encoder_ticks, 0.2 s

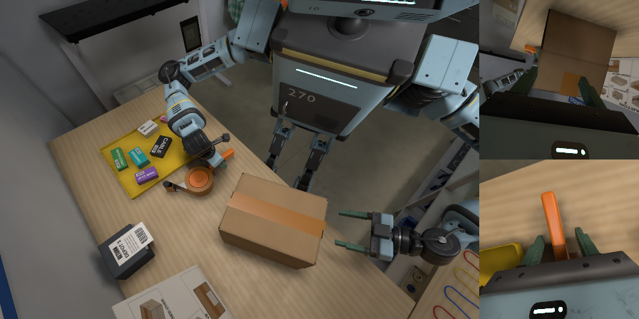R joints 63 57 -63 114 84 -94 -104, 336 -263 30, -33 13 -93, 39 92 -1, 60. L joints 84 72 -86 109 -34 43 94, 431 209 150, 10 -90 -42, 99 11 -1, 80. Torso joints 464. Base. Camera 702 12 782, -47 -23 -85, -45 89 0
2770,2693,1336,3350,3002,973,861,60,3007,2864,1068,3288,1664,2534,3116,80,464,0,0,2048

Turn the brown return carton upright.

2799,2703,1362,3354,3039,944,870,60,3008,2859,1070,3278,1666,2539,3115,80,464,0,0,2048
